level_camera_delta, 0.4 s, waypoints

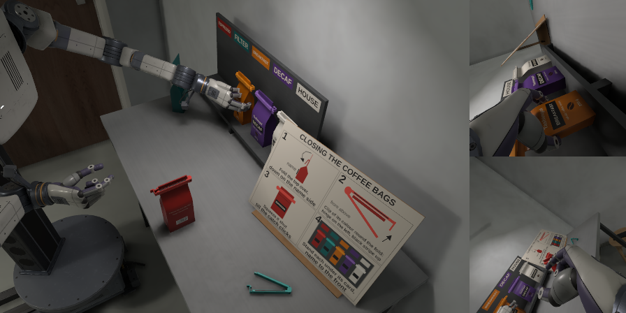R -335 681 613, 72 -9 69, 69 1 -72, 22, tips 15 21 124, 15 73 126, 6 43 74, -10 40 66, -21 39 60. L 34 754 1040, 81 38 45, -48 0 87, 62, tips 15 -10 125, 24 -87 126, 6 -87 125, -10 -43 56, -22 -42 51. Base. Camera 891, 1 71 71, 100 -1 0

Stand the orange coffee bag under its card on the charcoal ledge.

R500500500500500500501t500500500i500500500m500500500r500500499l500500500 L500501500500500500517t500513499i500487499m500487500r500501502l500501502 B500500500
